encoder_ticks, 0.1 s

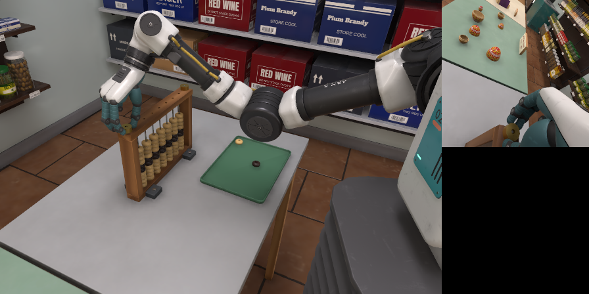R joints 53 19 76 47 -104 -43, 601 -286 230, -1 0 -100, 61 80 0, 20, tips 15 29 125, 24 64 125, 6 64 125, -10 40 66, -21 39 60. Torso joints 370. Base. Camera 340 381 650, 4 -82 -57, -100 -8 4
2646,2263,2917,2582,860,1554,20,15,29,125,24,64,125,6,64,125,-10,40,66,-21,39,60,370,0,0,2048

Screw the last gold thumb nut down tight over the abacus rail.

2577,2239,3038,2444,916,1784,3,16,43,121,23,58,123,6,58,123,-10,40,63,-20,39,57,370,0,0,2048
